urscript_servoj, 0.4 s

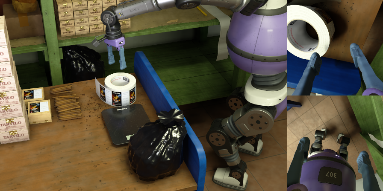R joints 102 6 -77 97 -76 102 -87, 375 35 297, 0 0 -100, 0 -100 0, 100. L joints -56 124 22 65 122 -72 61, 484 604 123, -12 4 -99, 93 -35 -12, 62. Torso joints 204. Camera -321 1921 1044, 37 -73 -58, -89 -46 1
servoj([1.7759, 0.1111, -1.3448, 1.6862, -1.3338, 1.7888, -1.5174]) # right
rq_move(0) # right
servoj([-0.9826, 2.1655, 0.3855, 1.1377, 2.1340, -1.2571, 1.0647]) # left
rq_move(96) # left
set_torso([0.204])

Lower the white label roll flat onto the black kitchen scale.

servoj([1.7757, 0.1111, -1.3449, 1.6855, -1.3340, 1.7889, -1.5182]) # right
servoj([-1.0732, 2.1320, 0.4184, 1.0934, 2.0978, -1.1939, 0.7861]) # left
